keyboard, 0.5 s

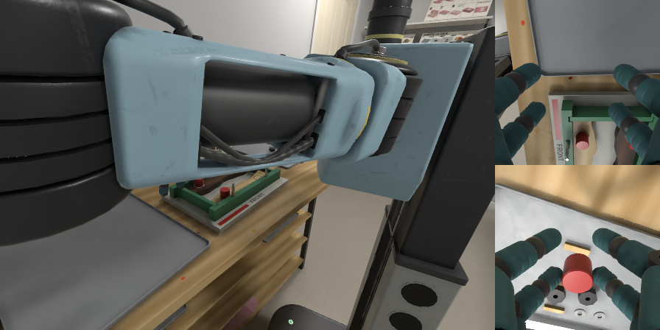R 103 271 932, 0 100 0, -92 0 38, 23, tips 19 -20 131, 19 19 131, -19 20 131, -19 -21 132. L -164 204 393, 0 100 0, -79 0 62, 56, tips 19 36 131, 19 -36 131, -19 -36 131, -19 36 131. Base. Camera 376, 1 39 92, 100 -4 0

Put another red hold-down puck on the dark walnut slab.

R> a65 r22 s98 q32 ring 0 2 0
